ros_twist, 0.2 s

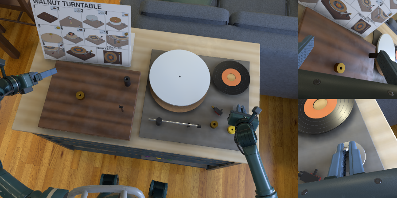R 564 -436 55, 76 -9 -65, -12 -99 0, 6. L 545 379 214, 67 -43 -61, -1 -82 57, 110. Base. Camera 195 -79 1137, 31 4 -95, 14 -99 0

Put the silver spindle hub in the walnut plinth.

right_twist: {linear: {x: 0.000, y: 0.005, z: 0.069}, angular: {x: 0.00, y: 0.00, z: 0.00}}
right_gripper: {position: 0.000}
left_twist: {linear: {x: 0.000, y: 0.000, z: 0.000}, angular: {x: 0.00, y: 0.00, z: 0.00}}
left_gripper: {position: 0.110}
cmd_vel: {linear: {x: 0.000, y: 0.000}, angular: {z: 0.00}}
